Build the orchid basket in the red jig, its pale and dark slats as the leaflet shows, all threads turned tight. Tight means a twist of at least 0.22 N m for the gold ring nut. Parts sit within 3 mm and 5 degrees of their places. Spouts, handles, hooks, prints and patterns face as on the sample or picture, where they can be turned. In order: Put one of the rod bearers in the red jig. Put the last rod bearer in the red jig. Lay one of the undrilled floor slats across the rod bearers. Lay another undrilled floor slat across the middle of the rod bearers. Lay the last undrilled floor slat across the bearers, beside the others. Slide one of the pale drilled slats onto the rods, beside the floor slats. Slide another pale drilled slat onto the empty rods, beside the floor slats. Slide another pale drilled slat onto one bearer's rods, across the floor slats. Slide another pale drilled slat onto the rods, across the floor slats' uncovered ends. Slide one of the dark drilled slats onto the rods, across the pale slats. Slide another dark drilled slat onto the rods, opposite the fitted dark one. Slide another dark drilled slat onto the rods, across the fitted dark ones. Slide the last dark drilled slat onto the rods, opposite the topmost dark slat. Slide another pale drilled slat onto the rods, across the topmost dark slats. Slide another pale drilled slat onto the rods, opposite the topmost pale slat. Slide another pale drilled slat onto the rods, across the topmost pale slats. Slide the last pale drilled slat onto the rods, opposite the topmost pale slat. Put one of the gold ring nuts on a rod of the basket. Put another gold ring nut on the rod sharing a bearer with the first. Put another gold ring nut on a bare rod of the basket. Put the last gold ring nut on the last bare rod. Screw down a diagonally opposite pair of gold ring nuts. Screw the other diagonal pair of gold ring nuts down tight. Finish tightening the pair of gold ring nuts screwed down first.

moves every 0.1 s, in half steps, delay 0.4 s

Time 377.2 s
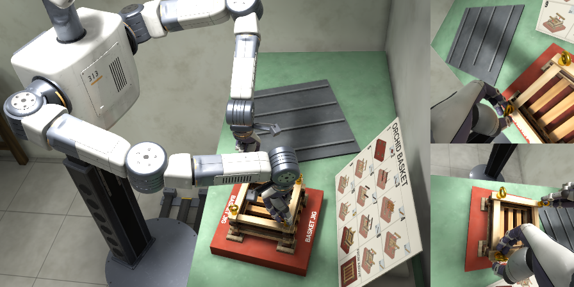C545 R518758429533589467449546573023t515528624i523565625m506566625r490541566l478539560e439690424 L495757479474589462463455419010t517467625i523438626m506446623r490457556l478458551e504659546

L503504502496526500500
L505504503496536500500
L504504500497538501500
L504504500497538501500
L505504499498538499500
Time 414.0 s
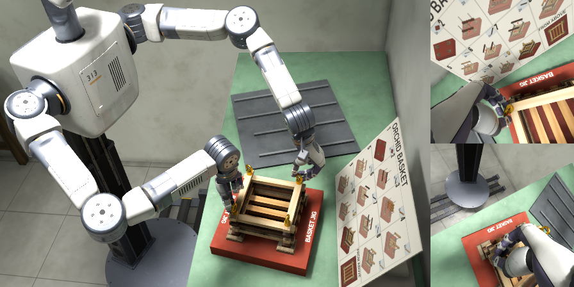C545 R481757443515588456484546587000t522542622i523554624m506559625r490543556l478542551e415702399 L533757467454589508411454502010t517466625i523438626m506446624r490458558l478460553e502671535

L499504502
R503502499500500500500l500500499 Lt497493498
hold
R503500499 Lr500500501l500501501
Li500505499
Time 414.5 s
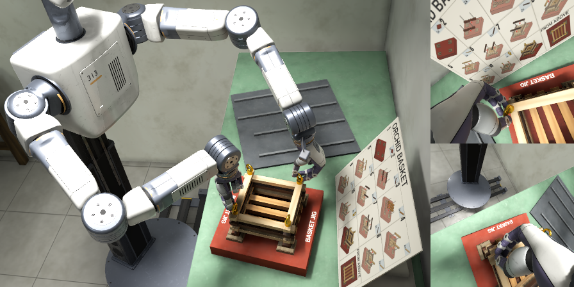C545 R481758443517588456480546586000t518544622i523554624m506557624r490543556l478542551e415702399 L533757467454589507411454500009t517466625i524438626m506446625r490458558l479459553e502671535

hold
Rt498500500i500499500m500498499l500500501 L500504500501508503500t497493498m500499500
Rt498494502i500504501m500502500r500498504 L498506499501520503500t497494498i500504499r500500501l501500501
Rt498487503i501509501m500507501r500496506l501498505 L498508496501530503500t497495499m500498500r500500502
Rt497484503i501510501m500509501r500498505l501498508 L498508496501534503500r500501502l501500502
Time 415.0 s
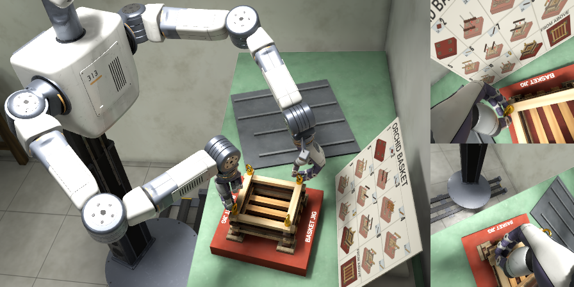C545 R481758443517589457480546586000t518544622i523554624m506557624r490543556l478542551e415702399 L533757467454589507411454500010t516467625i524439626m506446625r490458559l478460554e502671535

Rt496482503i500507501m500507501r500500503 L498508496501536503500r500501502
Rt495481502r500500502l500499504 L498508496501536503500i500503499
Rt494480503m500501500r500500502 L496508495501530503500
Rt493479503r500500502 Lt498493498
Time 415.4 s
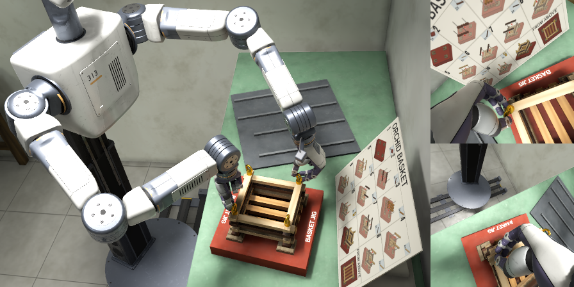C545 R481758443517589457480546587004t519542622i524560625m506561625r490540561l478540554e415702399 L533757467455588513412454511011t517468625i524439626m506445625r490458560l479460555e502671535

Rt493477503r500500502 Lt498492498r500500501l500501501
Rt492476503r500500502 Lm500501500
R502502497500500500500t492475503 L502502497500500500500t499490497i499505499r500500499l500500499
Rt491474503 Lt500490497
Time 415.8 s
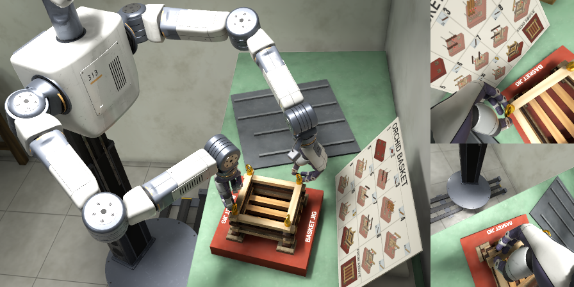C545 R481758444517589457480546587013t518537622i524565626m506566626r490540564l478539559e415702399 L534757467459588522416453528013t515469626i524438626m506444625r490459562l479460556e502672534

Rt491474503 Lr500499498
Rt493476502 Ll500499499
hold
R506500485t493477501 L499504497
